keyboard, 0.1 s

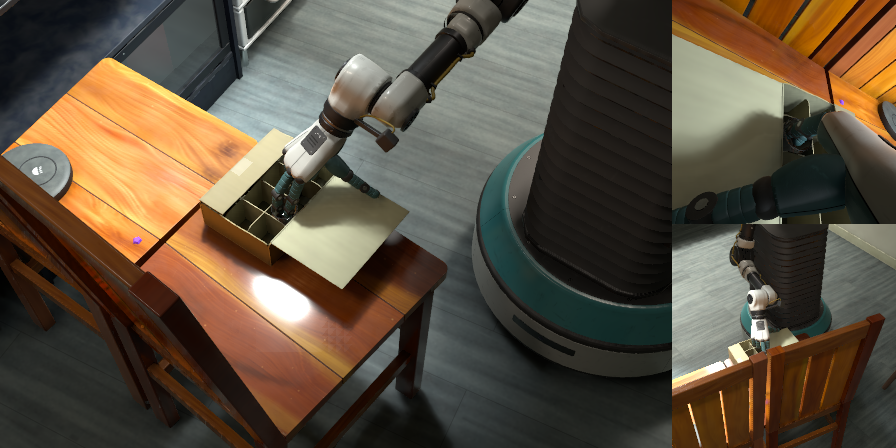R -58 1191 905, 0 100 0, -84 0 -54, 96, tips 86 -26 90, 23 106 124, 6 106 125, -10 40 67, -21 38 63. Camera 1695, -1 82 58, 100 2 0

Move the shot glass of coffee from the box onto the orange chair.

-
